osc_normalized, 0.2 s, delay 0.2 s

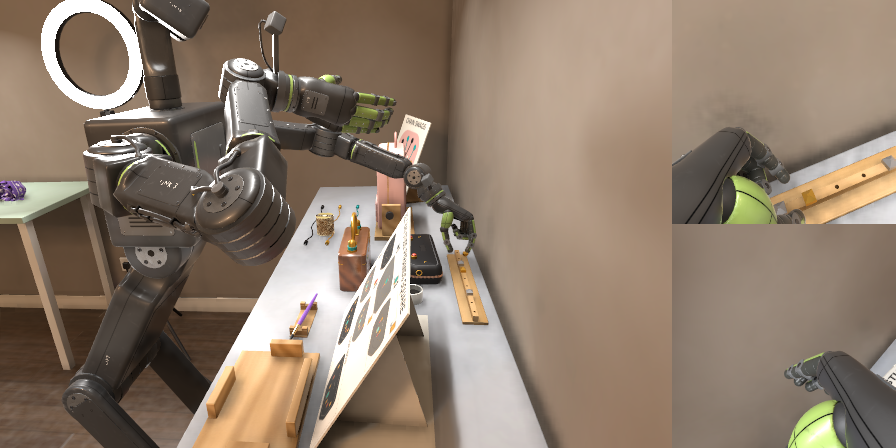R 413 -20 508, 46 89 -2, 82 -43 -38, 96, tips 15 -12 123, 21 106 124, 4 106 125, -13 107 122, -28 104 102. L 634 264 80, 0 -39 -92, -100 0 0, 16, tips 15 -25 124, 15 -69 125, 7 -43 74, -10 -41 66, -21 -39 60. Base. Camera 476 -870 577, -14 93 -35, 99 13 -5

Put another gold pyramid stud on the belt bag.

[0.000, 0.000, 0.000, 0.000, 0.000, 0.000, -1.00, 0.000, 0.000, 0.000, 0.000, 0.000, 0.000, 0.000, 0.000, 0.000, 0.000, 0.000, 0.000, 0.000, 0.000, 0.000, 0.009, 0.002, -0.020, 0.000, 0.000, 0.000, 0.66, 0.000, 0.000, 0.000, 0.000, 0.000, 0.000, 0.000, 0.000, 0.000, 0.000, 0.000, 0.000, 0.000, 0.000, 0.000, 0.000, 0.000, 0.000]
